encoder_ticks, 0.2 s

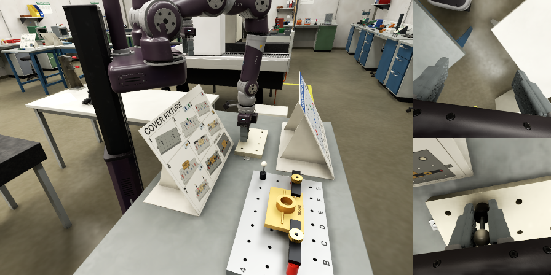R joints -4 71 12 106 0 -8 44, 364 -165 42, -1 0 -100, 64 77 -1, 21. L joints 33 4 22 128 -1 26 -32, 277 332 334, -1 0 -100, -1 100 0, 94. Torso joints 930. Base. Camera -58 -899 521, 28 82 -49, 94 -34 -4
1998,2861,2179,3252,2047,1953,2552,21,2427,2095,2304,3505,2041,2342,1681,94,930,0,0,2048

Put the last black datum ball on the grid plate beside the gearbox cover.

2002,2794,2182,3307,2048,1962,2547,0,2427,2094,2304,3506,2041,2341,1680,94,930,0,0,2048
